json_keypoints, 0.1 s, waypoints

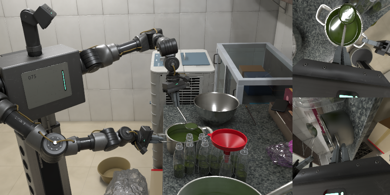R 454 376 911, 22 90 -39, -14 -36 -92, 6. L 434 512 1050, 21 -3 -98, -17 -99 0, 5. Camera 1372 -499 1728, -69 59 -42, 67 75 -3
{"right": {"points": [427.8, 268.3, 957.5, 456.2, 380.4, 922.9, 452.5, 371.1, 899.3]}, "left": {"points": [409.0, 516.4, 1167.0, 432.0, 500.0, 1049.7, 436.1, 524.5, 1049.8]}}

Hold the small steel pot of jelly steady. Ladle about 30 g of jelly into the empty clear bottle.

{"right": {"points": [427.0, 267.0, 955.7, 455.9, 378.4, 920.2, 452.9, 371.4, 901.6]}, "left": {"points": [416.7, 511.3, 1184.0, 439.2, 497.7, 1066.5, 442.7, 517.4, 1066.6]}}
